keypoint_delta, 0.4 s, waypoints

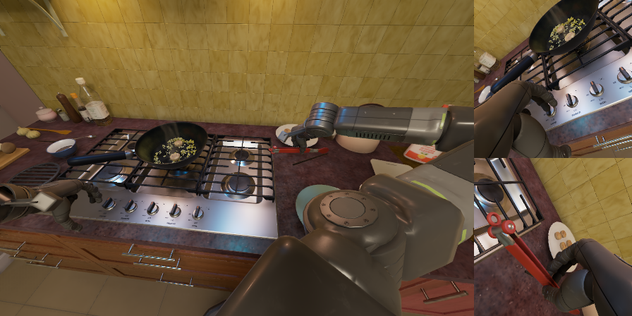R 243 410 506, 29 96 7, -19 -2 98, 6, tips 15 35 124, 24 56 125, 6 57 124, -10 43 56, -22 42 51. L -389 397 231, 0 100 0, 7 0 -100, 62, tips 15 -8 124, 24 -85 125, 6 -86 126, -10 -40 66, -21 -39 60. Base. Head -46 42. Camera 569, 0 67 74, 100 0 0

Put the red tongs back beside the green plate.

R537554486531487513533487500t502516495i498493498m500494497r500500500l500500500 L500500501500500495499500504i500500500m500500500r500500499l499500499 B500500500 E504501
